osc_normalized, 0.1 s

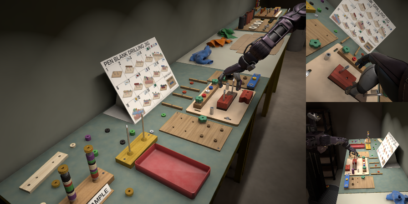R 476 16 101, 0 0 -100, 96 29 0, 60, tips 12 3 105, 20 76 105, 5 76 106, -8 34 55, -18 33 50. Base. Camera -35 866 588, 67 -54 -51, -65 -76 -5

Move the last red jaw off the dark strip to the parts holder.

[0.007, 0.036, -0.078, 0.000, 0.000, 0.000, -0.50, 0.000, 0.000, 0.000, 0.000, 0.000, 0.000, 0.000, 0.000, 0.000, 0.000, 0.000, 0.000, 0.000, 0.000, 0.000, 0.000, 0.000, 0.000]
